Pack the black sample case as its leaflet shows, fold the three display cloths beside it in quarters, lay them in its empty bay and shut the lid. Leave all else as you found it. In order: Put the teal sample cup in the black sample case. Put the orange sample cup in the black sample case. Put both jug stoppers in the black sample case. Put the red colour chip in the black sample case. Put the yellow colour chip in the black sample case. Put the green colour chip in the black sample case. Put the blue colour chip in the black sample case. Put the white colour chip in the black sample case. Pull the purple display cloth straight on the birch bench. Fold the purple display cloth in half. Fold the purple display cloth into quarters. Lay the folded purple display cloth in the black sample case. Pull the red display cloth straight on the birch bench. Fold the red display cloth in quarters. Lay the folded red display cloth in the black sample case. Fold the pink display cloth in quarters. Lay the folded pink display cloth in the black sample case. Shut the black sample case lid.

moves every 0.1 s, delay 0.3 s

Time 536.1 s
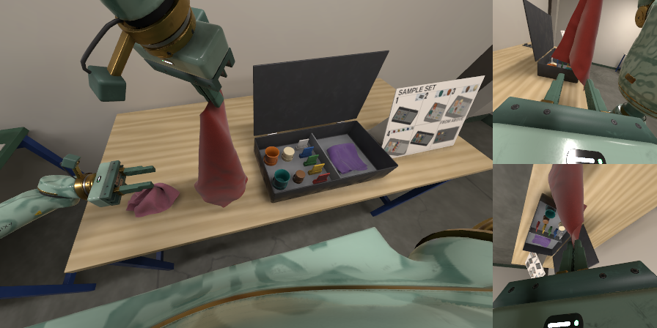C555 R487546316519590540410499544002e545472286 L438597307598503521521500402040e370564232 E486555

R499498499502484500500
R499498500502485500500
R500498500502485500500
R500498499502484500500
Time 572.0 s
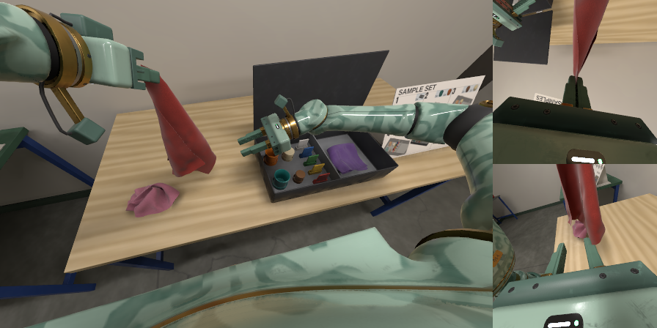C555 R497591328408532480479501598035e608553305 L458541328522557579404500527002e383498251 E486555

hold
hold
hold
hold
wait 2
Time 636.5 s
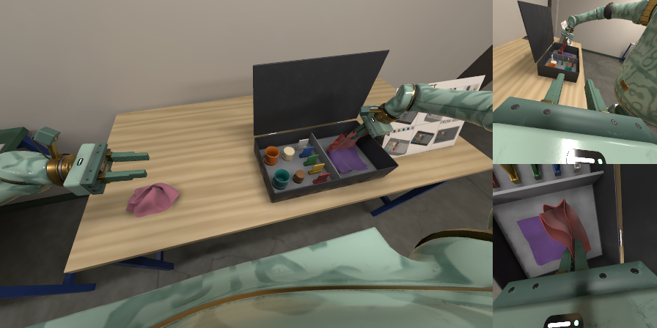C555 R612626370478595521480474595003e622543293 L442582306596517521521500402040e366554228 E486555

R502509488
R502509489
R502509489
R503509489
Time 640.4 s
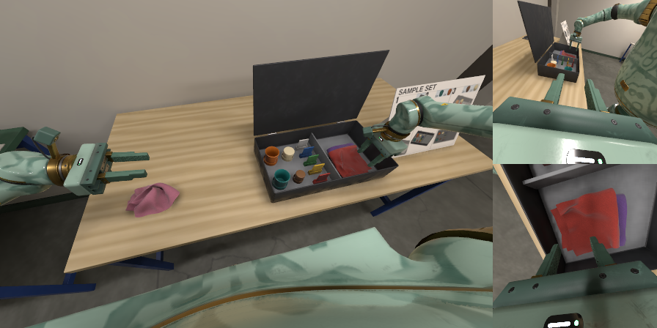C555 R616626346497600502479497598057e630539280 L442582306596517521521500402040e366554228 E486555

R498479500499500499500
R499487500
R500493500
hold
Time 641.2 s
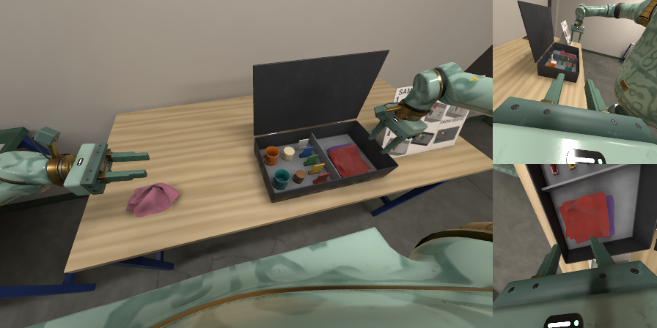C555 R616609345500600500479500598057e631538277 L442582306596517521521500402040e366554228 E486555

R488496497499500505500 L499504502499500505500
R482494496498500508500 L498507503499500508500
R475491494498500511500 L497510504498500511500
R470489493498500513500 L496511504497500513500
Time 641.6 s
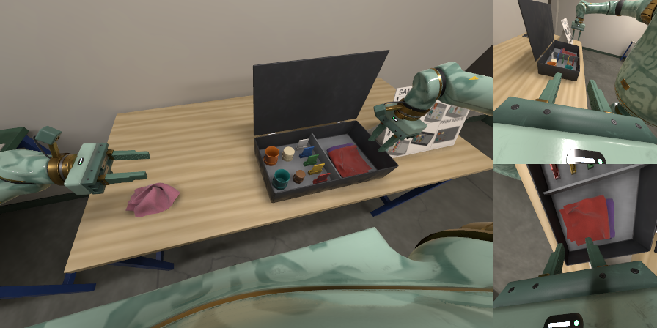C555 R613609345496600499479501598041e631537277 L442583307595521521521500402050e366554228 E486555

R466487492497501515500 L496513504496500515500
R463486492496501517500 L496514505496500516500
R461486491496500517500 L495515506497500517500
R461485491496500517500 L495515506497500517500
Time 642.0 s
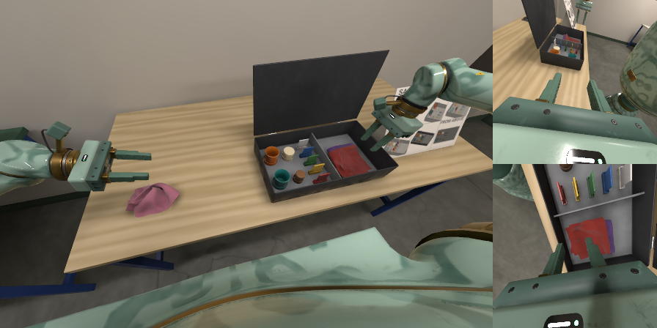C555 R600604342478597495479500598041e632537276 L440588309590540519521500402050e366552231 E486555

R460485491496500517500 L495515505496500517500
R459486491496500518500 L494515505496500517500
R458487491496500518500 L494515505496500517500
R458488490496501517500 L495515505496500517500
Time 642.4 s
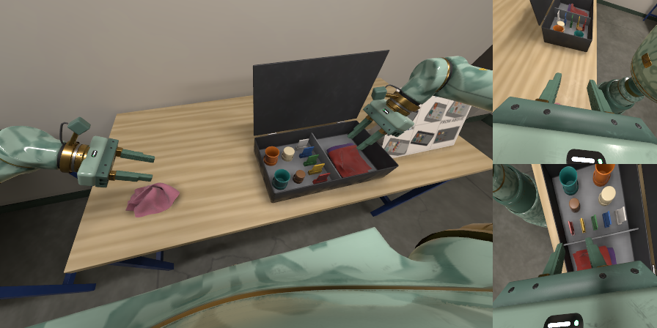C555 R583598338455589490479501598041e632537277 L438594311577561516521500402050e367549236 E486555

R457489490497501517500 L496516505497500517500
R456490490497500518500 L496516505497500517500
R456491490496500518500 L495516504497500517500e508491522
R455491491496500517500 L495517504496500517500
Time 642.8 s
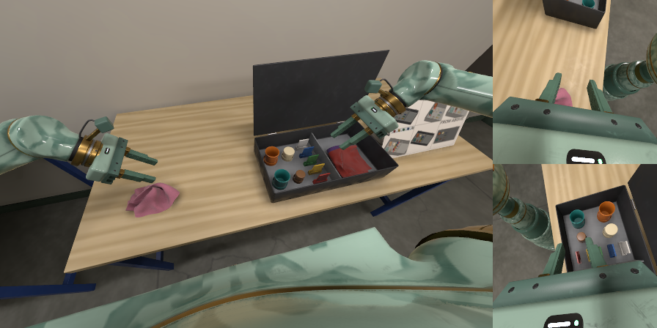C555 R565593334434574486479501598041e631538278 L436601314559579512521500402050e369547244 E486555

R455490490497500517500e494499513 L495516504496500517500
R456490490497501517500 L495516504497500516500
R457491490497501517500 L495517504497500516500
R457492490497501516500 L495518504497500515500
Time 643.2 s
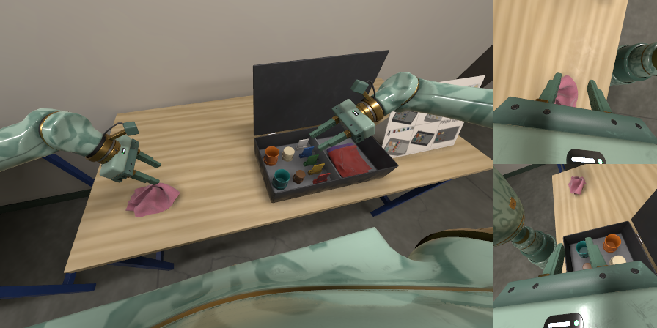C555 R546589330418554482478501598041e629538282 L434609316538592508521499402050e372544253 E486555

R457493490497500516500 L496519503497500514500
R457494490497500516500 L496520503498500513500
R460495491497501514500 L497520502498500511500
R464496492497501512500 L497519501498500508500
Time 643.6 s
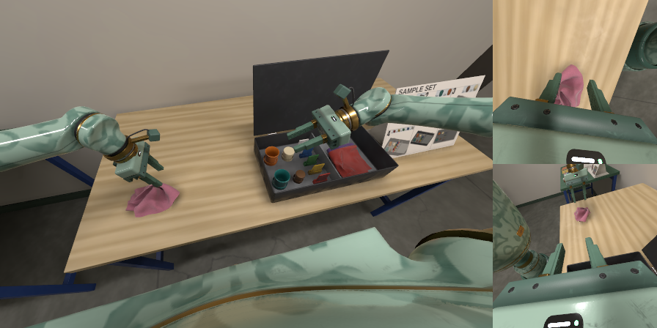C555 R528585326408533480479500598041e625541289 L432617317517599503521500402050e378543262 E486555

R471498493498500510500e487510515 L498517501499500506500
R477499494499500508500 L498514501499500505500
R484499496499501506500 L499509500499500504500
R490499497499501504500 L500505500
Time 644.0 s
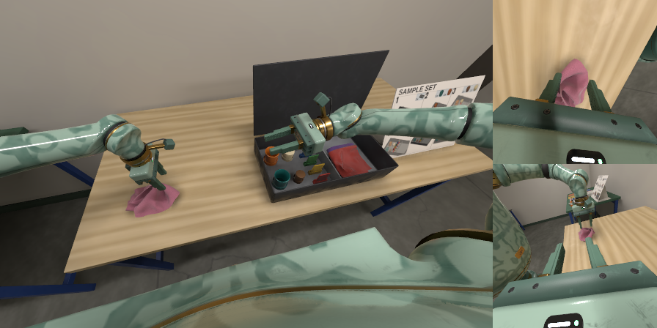C555 R512584323403515479479501598041e619546296 L431625318504600501521500402050e383545268 E486555

hold
hold
hold
L500502499500500500512
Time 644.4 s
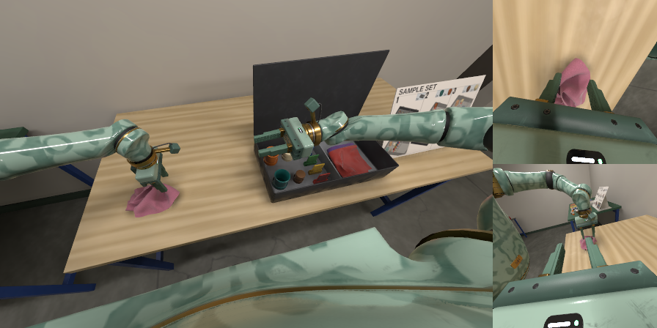C555 R508583322403509479479501598041e617549298 L431628319500600500521500402050e384546270 E486555

L500505499
L501509500
L502513500
L503516499
L503518499501501501500
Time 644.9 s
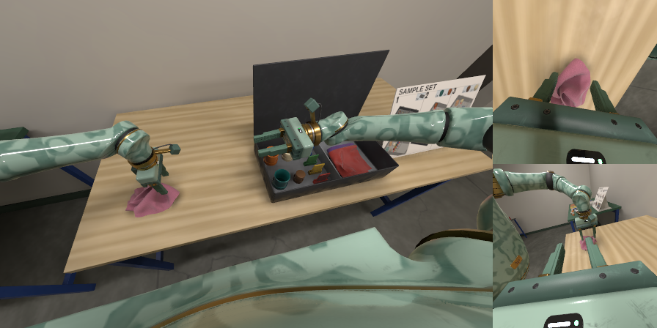C555 R508583322402509480479501598041e617549298 L431630319500600500521500402062e385547270 E486555

L503518499
L502518500
L501516500
L501514499
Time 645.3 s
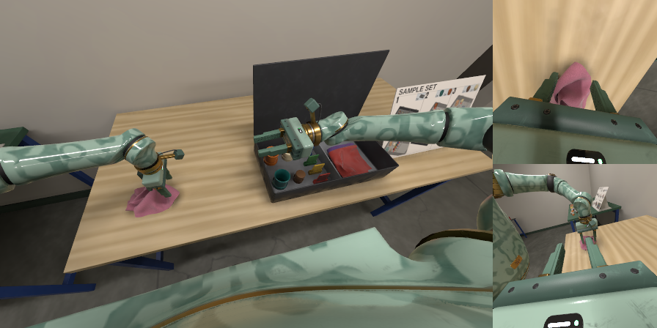C555 R508583322402509480480501598041e617549298 L432637318499600500520500402062e387551271 E486555

L500514499
L500514500
L500512500
L500510499
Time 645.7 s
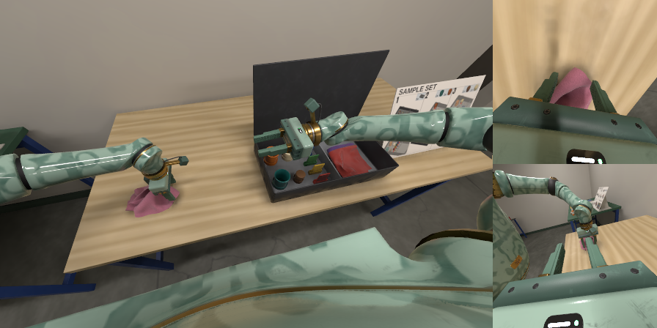C555 R508583322402509480480501598041e617549298 L432644318499600500520500402062e388556272 E486555

L500507500
L500504500
hold
hold
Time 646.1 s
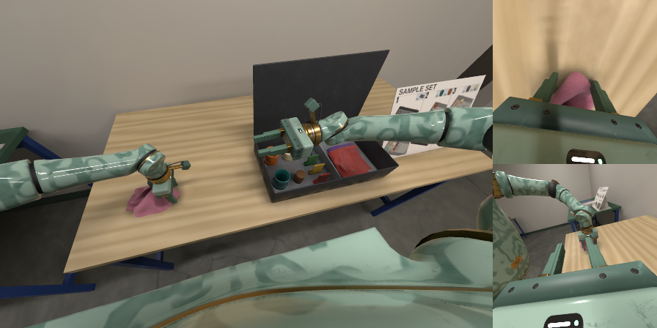C555 R508583322402509480480501598041e617549298 L432649318499600500520500402062e390558272 E486555

hold
L500500500500500500460
L500500500500500500460
L500500499500500500460
L500499499
L500499500500500500460
L500499500500500500490
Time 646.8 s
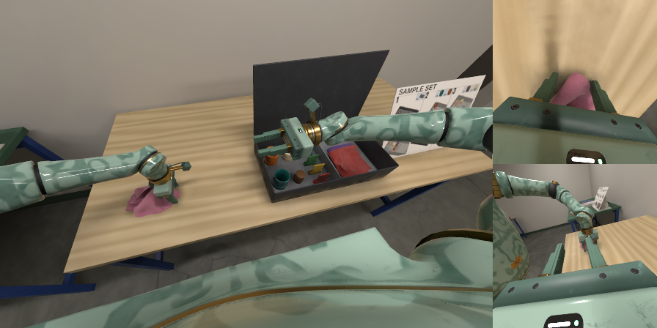C555 R508583322402509480480501598041e617549298 L432650319499600500520500402062e390559272 E486555

L500500500500500500492
L500500499500500500493
hold
L500499500500500500495
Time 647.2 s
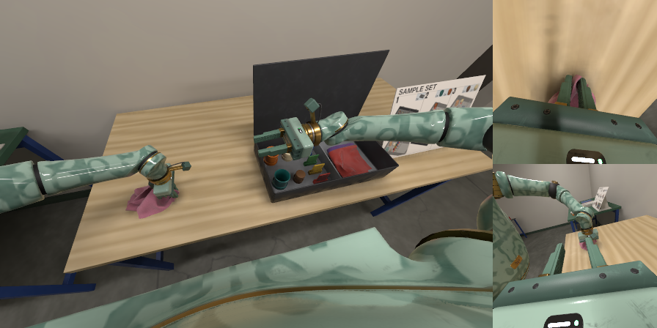C555 R508583322403509480479501598041e617549298 L432650319499600500520500402005e390559272 E486555

hold
L500500500
hold
hold
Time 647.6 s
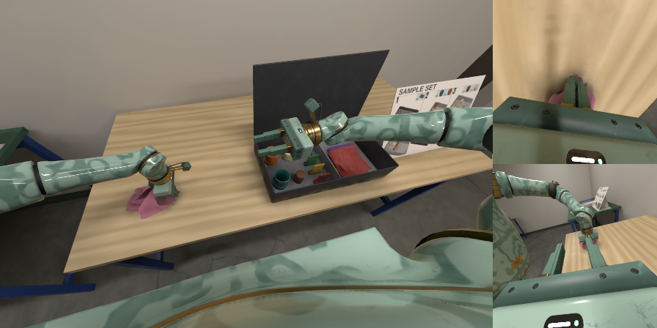C555 R508583322403509480479501598041e617549298 L432650319499600500520500402002e390559272 E486555

hold
L500498499
L500496499
L500493500
L501490500
L501486499
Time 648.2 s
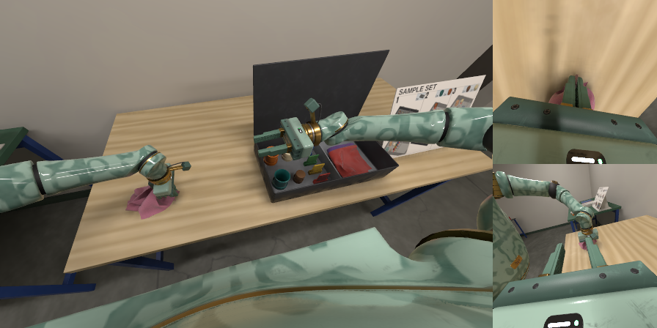C555 R508583322403509480479501598041e617549298 L432649318499600500520500402002e390558272 E486555

L501483499
L500479499
L500476500500499499500
L501474499
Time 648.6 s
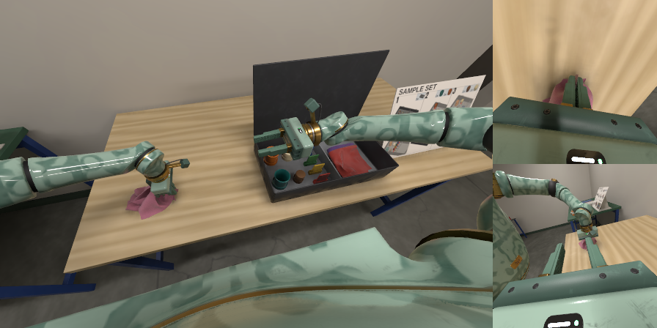C555 R508583322403509480479501598041e617549298 L432644318499600500520501402002e388555271 E486555

L501473499
L501472499
L502472499499500500500
L503471499
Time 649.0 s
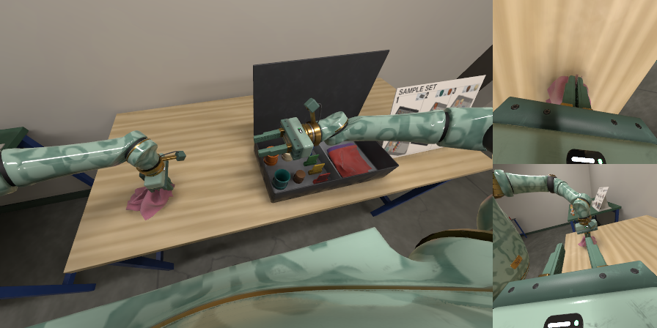C555 R508583322402509480479501598041e617549298 L433633318500600501521501402002e385549270 E486555

L504471499
L504471499500500499500
L505471499
L506470499500500499500
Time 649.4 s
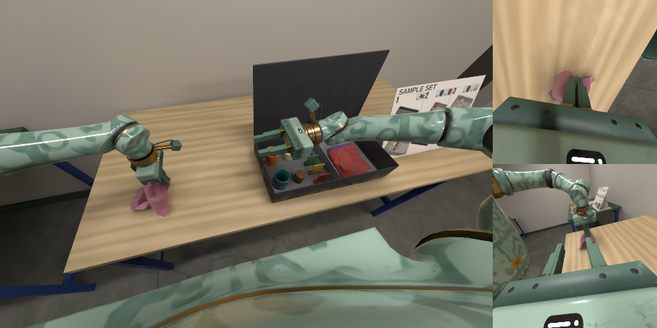C555 R508583322403509479479501598041e617549298 L434620318500600500521500402002e384542270 E486555

L507469499500500499500
L508469499500500499500
L508470499500500499500
L509470499500500498500
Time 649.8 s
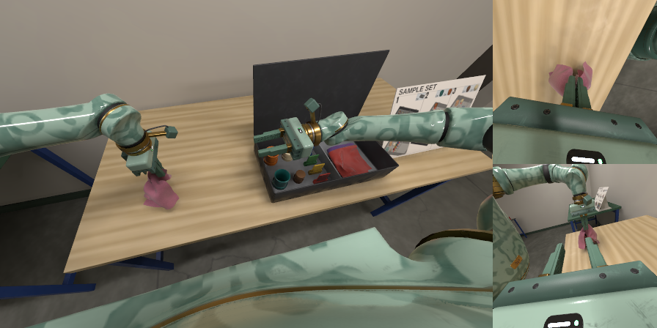C555 R508583322403509479479501598041e617549298 L436607317502600501521500402002e383535269 E486555

L509470499
L508469499500500498500
L508470499
L508471499500500499500
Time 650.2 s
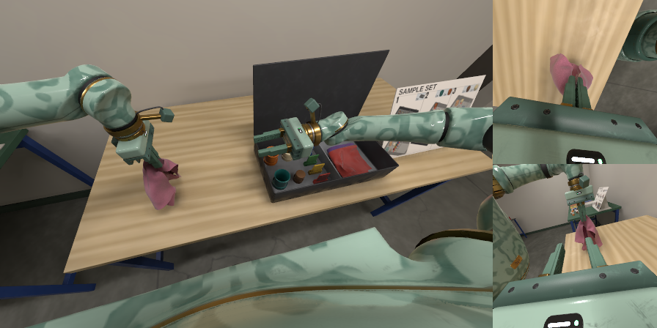C555 R508583322403509479479501598041e617549298 L440594317504600501521500402002e384529269 E486555

L509472499500500499500
L509473499500500498500
L509474499
L509475500500500499500
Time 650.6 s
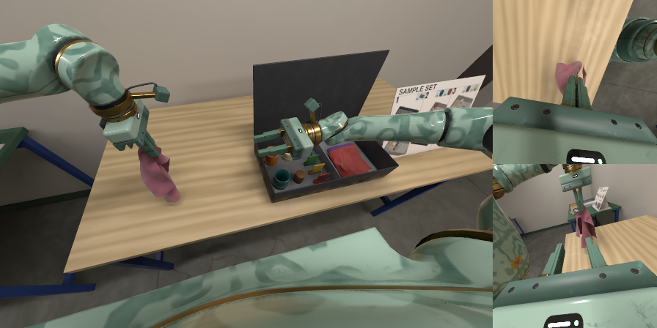C555 R508583322403509480479501598041e617549298 L443582317506600501521500402002e385523269 E486555

L510476500501500499500
L510478500501500498500
L510479500
L509480500500500499500
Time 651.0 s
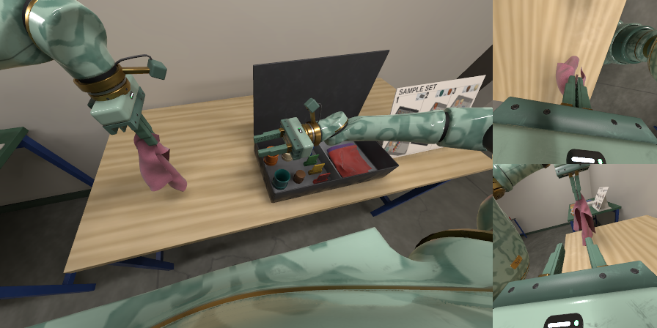C555 R508583322402509480479501598041e617549298 L448571317508600502521500402002e387518269 E486555

L510480500500500499500
L510479500500500498500
L510479500
L509481500500500499500
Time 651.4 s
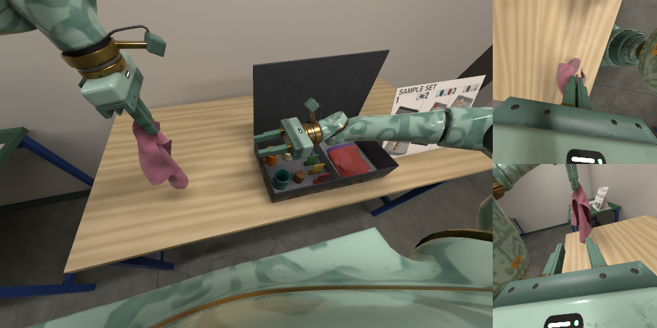C555 R508583322402509480479501598041e617549298 L452562317510599502521500402002e389514270 E486555

L508482500501500499500
L508484500501500498500
L507486500
L505489500
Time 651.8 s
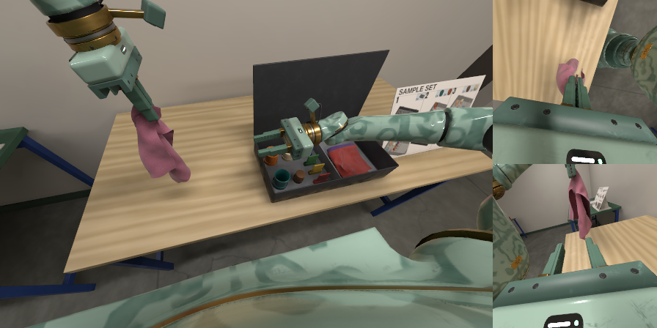C555 R508583322402509480479501598041e617549298 L456554317512599503521500402002e392509271 E486555

L504491500
L503494500
L502496499
hold
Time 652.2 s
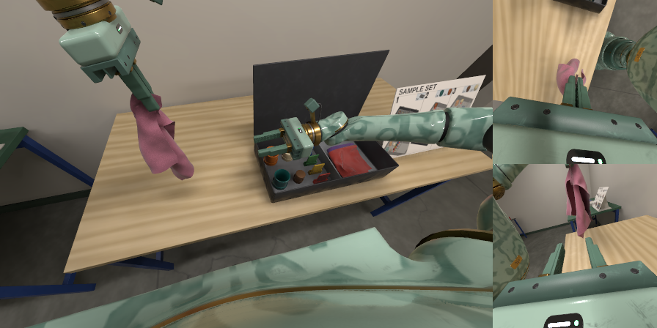C555 R508583322402509480479501598041e617549298 L458549317513599503521500402002e394507271 E486555

hold
hold
hold
hold
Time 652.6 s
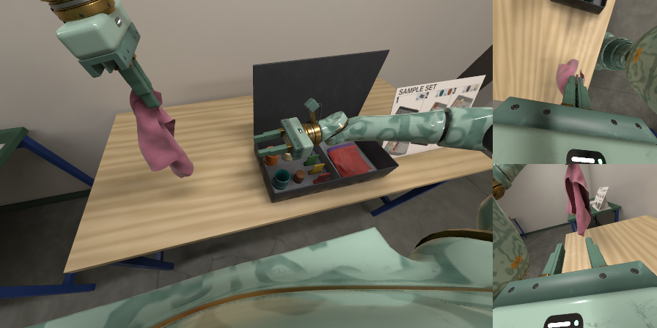C555 R508583322403509480479501598041e617549298 L459548317514599503521500402002e395507272 E486555

hold
hold
hold
hold
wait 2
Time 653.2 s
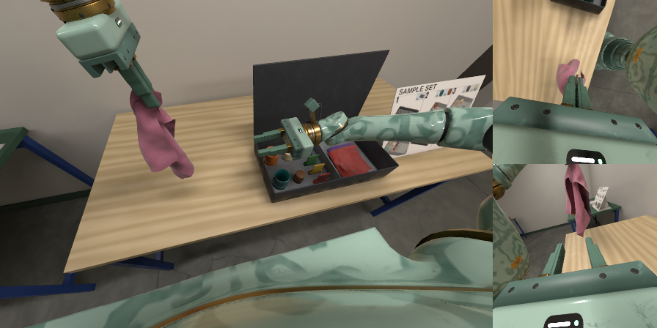C555 R508583322402509480479501598041e617549298 L459548317514599503521500402002e395507272 E486555

hold
hold
R496499499500500500490
R492498497500499500500
R486496495
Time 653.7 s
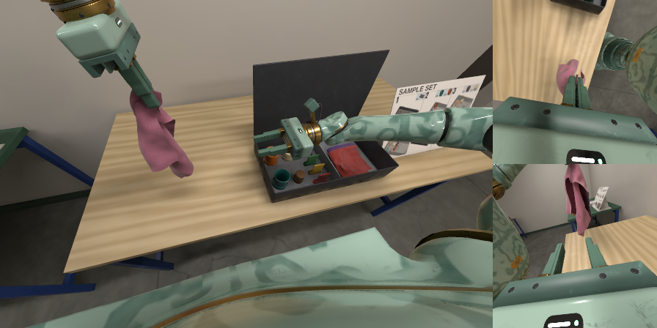C555 R508583322402509480479501598041e617549298 L459548317514599503521500402002e395507272 E486555

R480495494500499501500
R476495492
R473494491500499501500
R471493491500499501500
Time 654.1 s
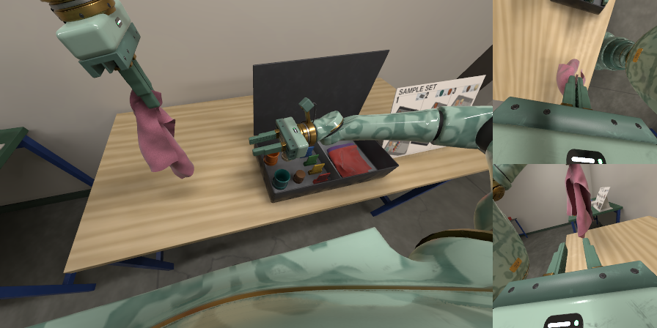C555 R502582321403508478478501598031e614550301 L459548317513599503521500402002e395507272 E486555

R470493491500499501500
R471493492500499501500e481503514
R473494492500499501500e481502513
R476495492500499501500e482504511
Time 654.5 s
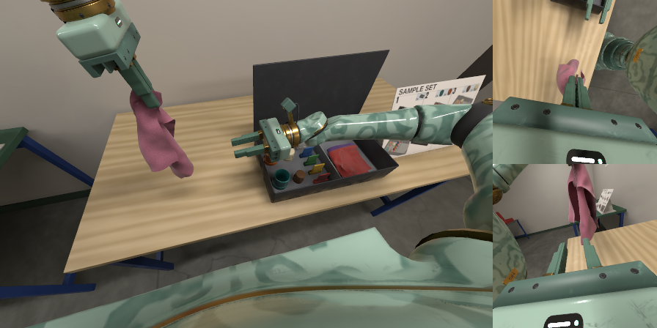C555 R489579317403507476476501597031e607552307 L459548317513599503521500402002e395507272 E486555

R478496493500499501500e483505509
R480497494500499501500e484505508
R482497495501499501500
R482498495500499501500
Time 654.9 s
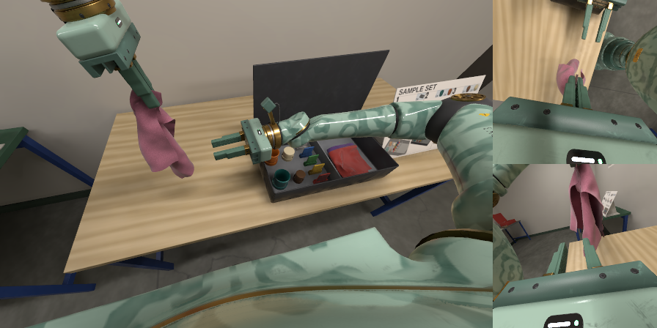C555 R479577314403505475475500597031e599554312 L459548317513599503521500402002e395507272 E486555

R483499495
R484499495500499500500
R487498496
R491499497
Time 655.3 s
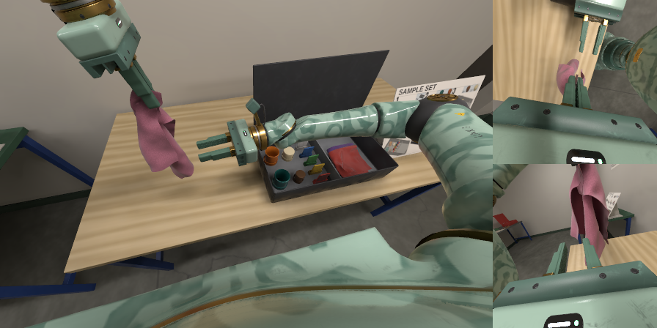C555 R471577312404504473473500596031e592556315 L459548317513599503521500402002e395507272 E486555

R494499498500500501500
hold
hold
hold
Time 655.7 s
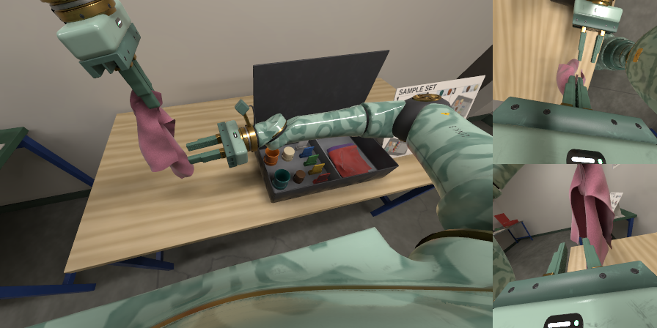C555 R466576311404504472472500596031e588557316 L459548317514599503521500402002e395507272 E486555

R499500499
R497500499
R494500498500499500500
R492500497
R491500497
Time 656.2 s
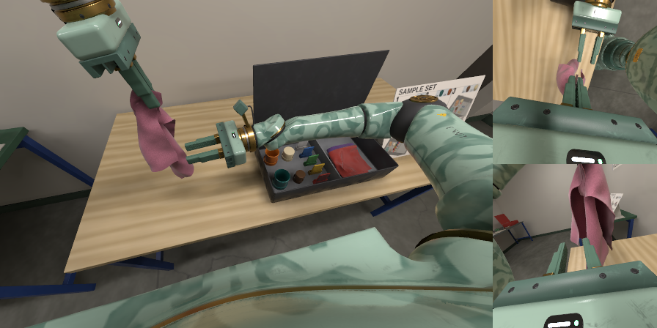C555 R465576311404503472472500596031e587558316 L459548317514599503521500402002e395507272 E486555

R489500496500499500500
R489500496
R489500497
R489500497499499501500
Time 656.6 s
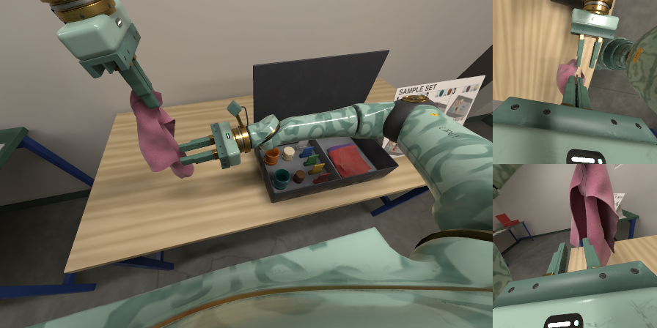C555 R461577310404503471471500596031e583558317 L459548317513599503521500402002e395507272 E486555

R488500496
R489500497
R491500497
R495500498
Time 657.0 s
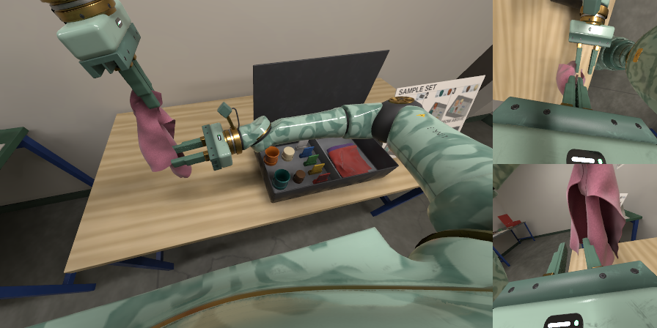C555 R456577308405502469469500595031e578560318 L459548317513599503521500402002e395507272 E486555

R497500499500499500500
hold
hold
hold
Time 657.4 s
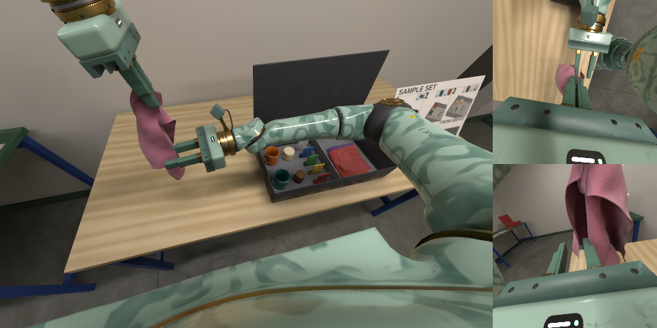C555 R453577308405502469469501595031e576561319 L459548317514599503521500402002e395507272 E486555

hold
hold
hold
hold
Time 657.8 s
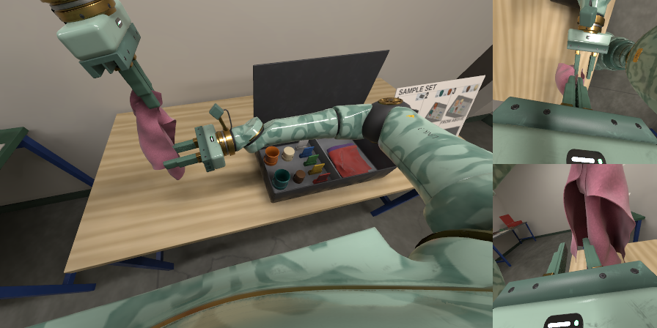C555 R453577308405502468468500595031e576561319 L459548317514599503521500402002e395507272 E486555

hold
R500499499500500500470
hold
hold
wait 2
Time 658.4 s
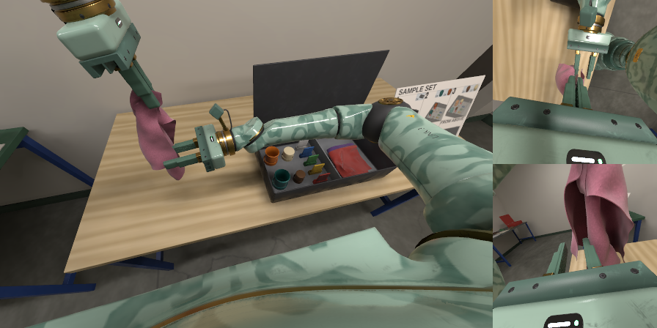C555 R453577308405502468468501595014e576561319 L459548317514599503521500402002e395507272 E486555

hold
hold
hold
hold
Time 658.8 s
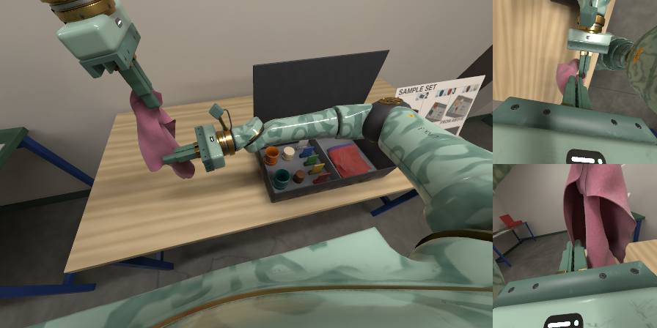C555 R453577308405502468468501595002e576561319 L459548317514599503521500402002e395507272 E486555

hold
hold
hold
hold
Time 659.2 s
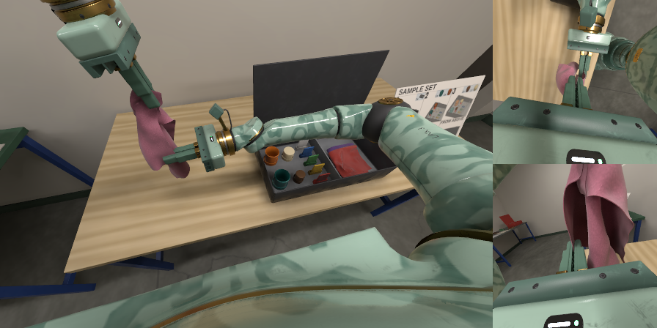C555 R453577308405502468468501595002e576561319 L459548317514599503521500402002e395507272 E486555

hold
hold
hold
hold
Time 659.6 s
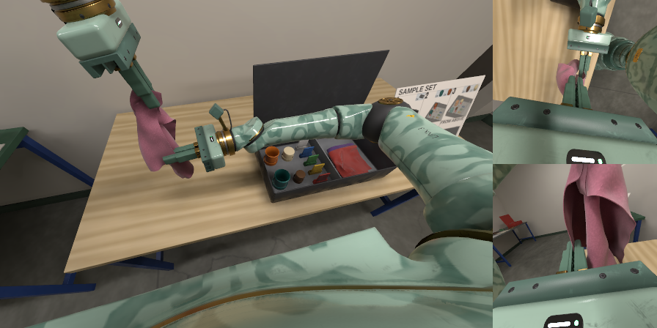C555 R453577308405502468468501595002e576561319 L459548317514599503521500402002e395507272 E486555

hold
hold
hold
hold
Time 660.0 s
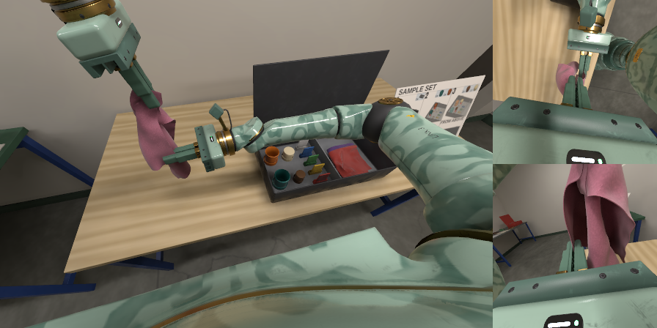C555 R453577308405502468468501595002e576561319 L459548317514599503521500402002e395507272 E486555

hold
hold
hold
hold
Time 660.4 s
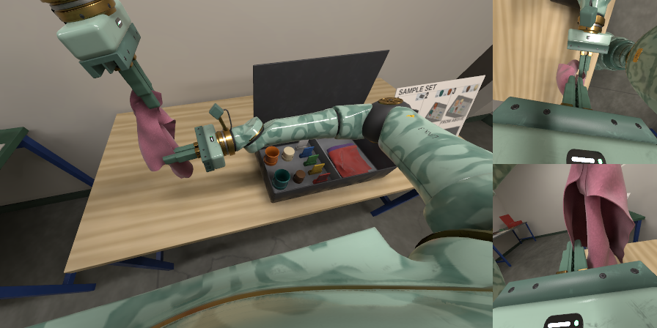C555 R453577308405502468468501595002e576561319 L459548317514599503521500402002e395507272 E486555

hold
hold
hold
hold
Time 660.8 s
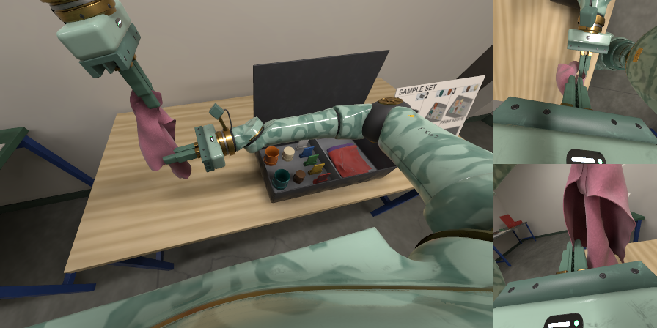C555 R453577308405502468468501595002e576561319 L459548317514599503521500402002e395507272 E486555

hold
hold
hold
hold
